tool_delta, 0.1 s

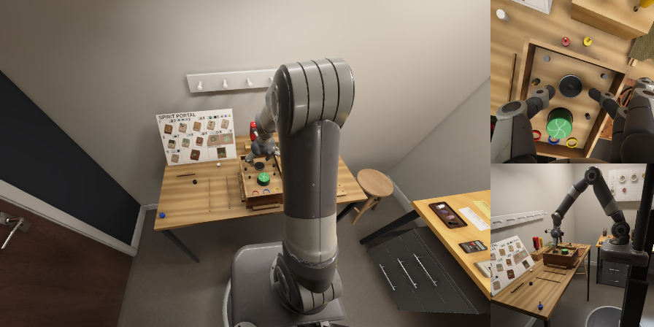R 79 678 579, -2 99 15, 92 -4 39, 62, tips 0 -44 176, 30 116 165, 0 41 178, -30 125 157. Base. Head -5 50. Camera 823, 0 77 64, 100 0 0

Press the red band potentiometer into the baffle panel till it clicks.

R514501496499496503484t500511500i500509492m500490500r500500500 B500500500 E500500
